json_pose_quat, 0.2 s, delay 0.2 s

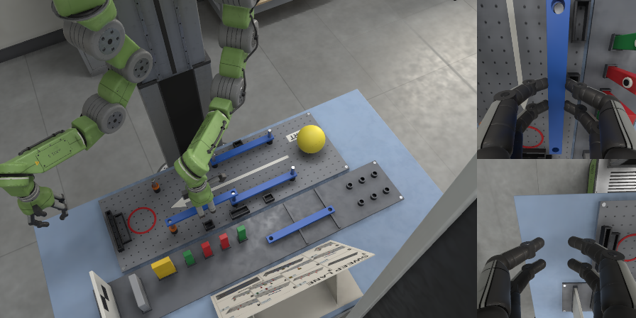R 259 -533 141, 0 0 -100, -1 100 0, 32, tips 18 -24 146, 18 24 147, -18 24 146, -18 -25 147. L 408 -102 84, 0 0 -100, 100 0 0, 17, tips 18 17 146, 18 -17 146, -18 -16 146, -18 17 145. Base. Camera 1010 -188 1325, -49 18 -85, 42 91 -5
{"right": {"position": [0.259, -0.533, 0.141], "rotation": [0.000, -0.003, 1.000, 0.000], "gripper": 0.032, "thumb": [0.018, -0.024, 0.146], "index": [0.018, 0.024, 0.147], "middle": [-0.018, 0.024, 0.146], "ring": [-0.018, -0.025, 0.147]}, "left": {"position": [0.408, -0.102, 0.084], "rotation": [0.001, -0.707, -0.707, 0.000], "gripper": 0.017, "thumb": [0.018, 0.017, 0.146], "index": [0.018, -0.017, 0.146], "middle": [-0.018, -0.016, 0.146], "ring": [-0.018, 0.017, 0.145]}, "base": [0.000, 0.000, 0.000]}

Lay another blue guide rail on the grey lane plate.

{"right": {"rotation": [0.000, -0.003, 1.000, -0.001]}, "left": {"position": [0.408, -0.102, 0.077], "gripper": 0.003, "thumb": [0.018, -0.007, 0.134], "index": [0.018, 0.019, 0.125], "middle": [-0.018, 0.019, 0.126], "ring": [-0.018, -0.018, 0.126]}}
